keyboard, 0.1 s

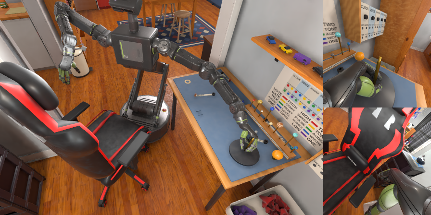R -569 694 898, 0 100 0, -30 0 -95, 96, tips 15 -12 123, 21 106 124, 4 106 125, -13 107 122, -28 104 102. L 442 844 469, -31 71 -64, -89 1 45, 8, tips 16 -39 124, 24 -57 125, 6 -66 125, -10 -40 66, -21 -39 59. Base. Camera 1604, 0 74 67, 100 1 0

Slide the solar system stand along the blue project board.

L> x8 thumb 1 -7 -2 index -1 3 -1 middle 0 3 -1 ring 0 1 -1 little 0 0 -3
